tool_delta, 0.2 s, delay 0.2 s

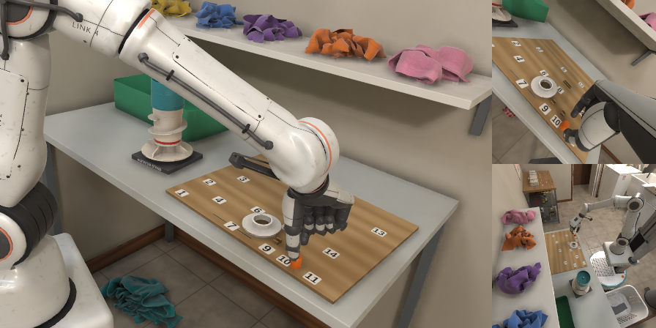R 149 504 679, 0 100 0, 48 0 88, 17, tips 21 40 177, 22 93 178, 9 62 105, -14 57 94, -30 55 85. Base. Camera 572, 4 44 90, 100 -8 0

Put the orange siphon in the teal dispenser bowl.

R500500504501499500501t500500500i499501500m500500500r500500500l501500500 B500500500
